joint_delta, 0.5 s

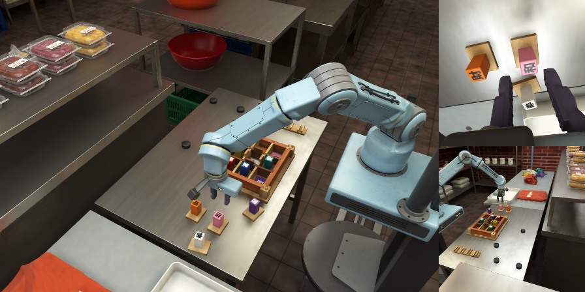R joints -61 54 -26 84 13 56 102, 474 424 117, 0 -1 -100, -100 1 0, 34. Torso joints 503. Camera 142 1046 938, 35 -67 -66, -88 -48 3

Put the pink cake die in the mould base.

R484540498426492538528500
